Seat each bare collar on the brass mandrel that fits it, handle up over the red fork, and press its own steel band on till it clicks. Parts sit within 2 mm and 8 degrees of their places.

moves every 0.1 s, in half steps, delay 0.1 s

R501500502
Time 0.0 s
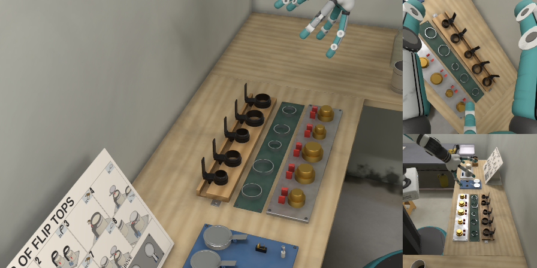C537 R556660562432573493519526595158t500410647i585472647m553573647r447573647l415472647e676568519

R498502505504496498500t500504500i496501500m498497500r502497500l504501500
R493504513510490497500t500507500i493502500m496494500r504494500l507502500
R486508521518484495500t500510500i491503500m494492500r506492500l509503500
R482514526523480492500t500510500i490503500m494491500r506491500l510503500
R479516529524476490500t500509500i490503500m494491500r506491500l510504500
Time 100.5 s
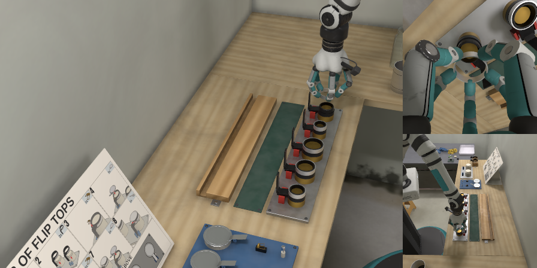C537 R585739607500600500407500536043t500471646i529491646m518525646r483524646l473491646e621589570

R502506499502500499500
hold
R502498499
R502500499
R502514499
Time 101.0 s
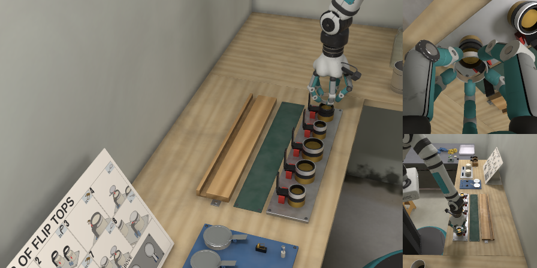C537 R586742607501600500407500536043t500471646i529491646m518525646r483524646l473491646e620590571

R502528499
R500530500
R500526500
R502520499
R504518498
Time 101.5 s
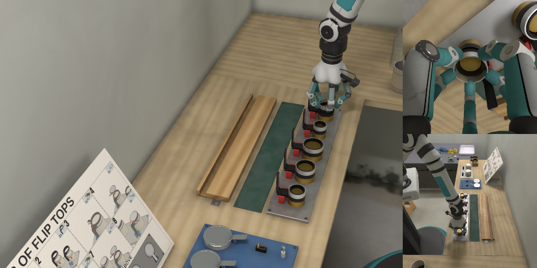C537 R585748607501600500407500536043t500471646i529491646m518525646r483524646l473491646e617595574

R502510499
hold
hold
R502510499t500511496i486504495m492487494r508489495l514504494
R502516499t500516492i479506490m487481489r513482490l521506489
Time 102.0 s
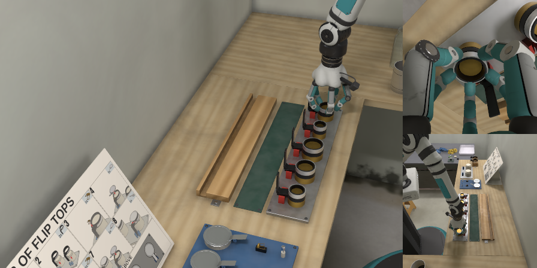C537 R586750607500600500407500536043t500471646i529491646m518525646r483524646l473491646e616596575

R502520499t500518491i477507488m486480488r514480488l523507488
R502524499i476508488m485480488r514480488l523508487
R502522499l523508488
R502520499t500513494i482506492m489485492r511485492l518506492
R502508499t500505498i493502498m496495498r504495498l506502498
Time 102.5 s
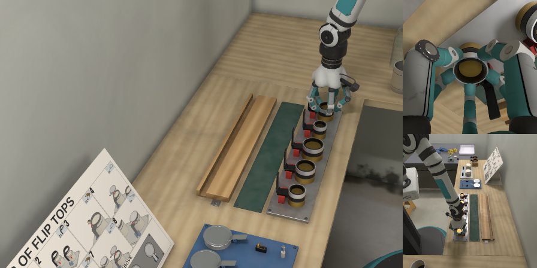C537 R585751607500600501407500536042t500472646i528491645m518524645r483523645l474491645e616597576

R502498499t500499500i500499500m500500501r500500501l500500501
R504498498m500501500r500501500l499500500
Ri500500499r500501500
Rt500500499i500500499m500500499r500501499l499500499
R502498499t500497500i502500500m502502500r498502500l498499500
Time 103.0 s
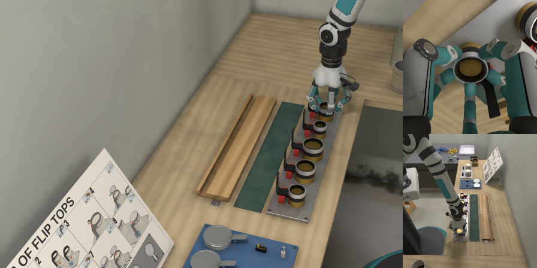C537 R586751607500600500407500536046t500469646i530490646m519526646r482525646l472490646e616596575

Rt500496499i504499500m502503499r498503499l496499499
Rt500497500m502503500l497499500
Rt500498500m501501500r499502500l497499500
Rt500498501i501500501m500501501r499501501l497499501
Ri500500501m500501501r499501501
Ri500500501r499501501
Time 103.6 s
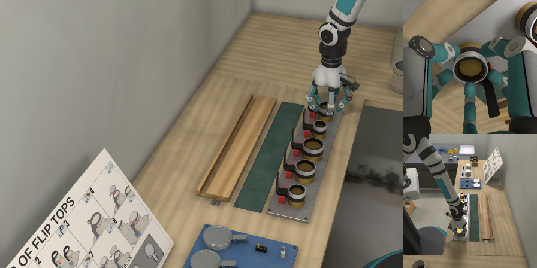C537 R586751607501600500407500536055t500465646i534489646m521529646r480528646l467489646e616596575

hold
Rt500499500
R502494499t500498500i502499500m501501500r498502500l497500500
R502472499t500494500i505498500m503504500r496505500l494498500
R502446499t500495500
R502420499502500504500
R501408502504500507500r499501500
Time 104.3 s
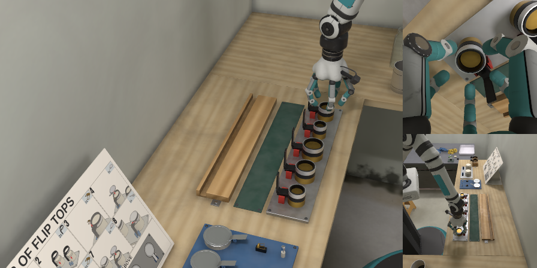C537 R585743607500600501407500536065t500459646i538487646m523532646r476533646l462487646e619592573

R495416507512500514500
R486432516520500521500
R476444524526500523500
R471450531527500524500
R465458537528500526500
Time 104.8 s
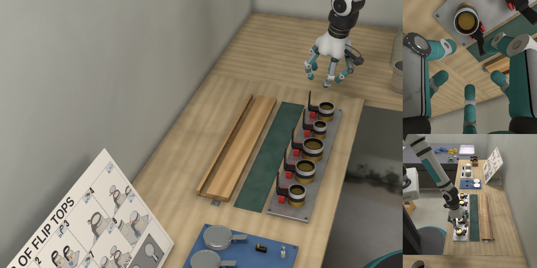C537 R581723612484597517408479534067t500459646i539487646m524533646r476534646l461487646e630579561

R465462541527502524500
R464468539526500523500
R465472537524500524500
R473480530519500519500
R482486521514500513500
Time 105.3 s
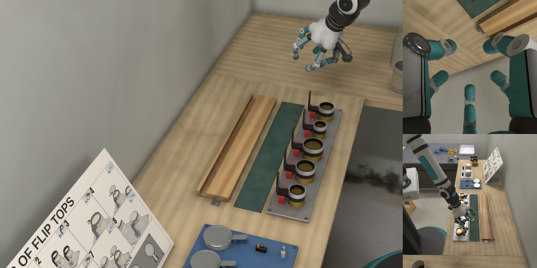C537 R571714623464585538416452527067t500459646i539487646m524533646r476534646l461487646e633577558

R492492511
hold
hold
hold
hold
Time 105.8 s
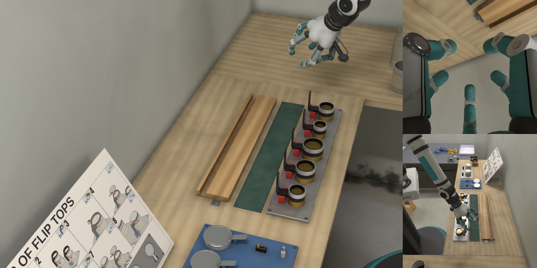C537 R569713625461582541418448525067t500459646i539487646m524533646r476534646l461487646e633577558

hold
hold
hold
hold
hold
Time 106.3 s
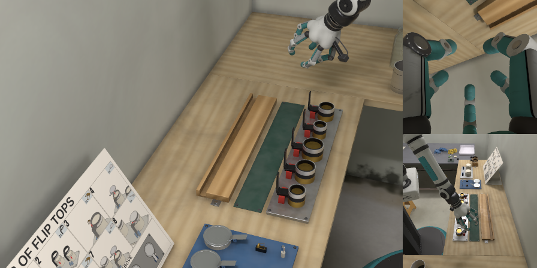C537 R569713625461582541418448525067t500459646i539487646m524533646r476534646l461487646e633577558

done
